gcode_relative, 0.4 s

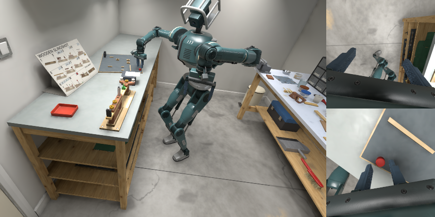R 344 -344 51, 0 1 -100, 51 -86 0, 38. L 353 535 268, -1 0 -100, 71 -71 -1, 110. Base. Camera 848 1105 690, -39 -71 -58, -90 42 10

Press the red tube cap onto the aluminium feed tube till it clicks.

T1 G91 G1 X0.7 Y0.7 Z-23.8 A-0.4 B-0.3 C0.0 S38.4
